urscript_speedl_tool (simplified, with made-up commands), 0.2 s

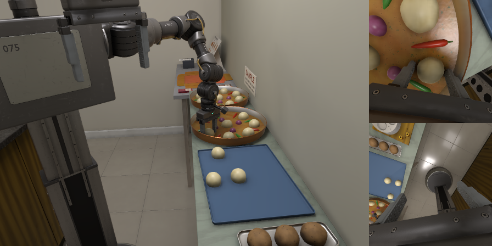R -130 91 436, 0 100 0, -81 0 -59, 110. L 81 555 1045, 0 100 0, -77 0 -64, 64. Base. Camera 578, -3 43 90, 100 6 0

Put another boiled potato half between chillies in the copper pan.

right: speedl(in_tool([0.000, 0.000, 0.000, 0.00, 0.00, 0.00]), a=5)
right: rq_move(0)
left: speedl(in_tool([0.004, 0.000, -0.102, 0.00, 0.00, 0.00]), a=5)
left: rq_move(106)
set_base([0.000, 0.000, 0.00])
